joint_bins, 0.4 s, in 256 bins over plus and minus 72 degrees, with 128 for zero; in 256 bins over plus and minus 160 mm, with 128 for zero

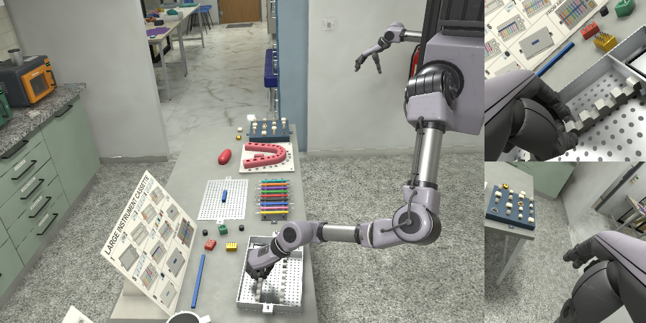R joints 2 81 92 80 -56 2, 489 -630 332, 0 0 -100, 100 0 0, 96, tips 15 -12 123, 26 105 124, 5 106 125, -16 106 122, -40 102 103. L joints -20 41 90 12 -37 43, 380 561 22, 3 3 -100, -90 -43 -5, 7, tips 15 -36 124, 21 -58 125, 5 -58 125, -12 -43 55, -28 -40 51. Torso joints 786. Base. Camera -135 1263 946, 53 -68 -50, -81 -58 -8

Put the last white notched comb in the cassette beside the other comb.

128 128 128 128 128 128 255 128 128 128 128 128 128 128 128 128 128 128 128 128 128 128 128 127 127 128 128 127 0 126 140 133 129 121 130 128 122 130 128 128 128 128 128 128 128 128 128 128
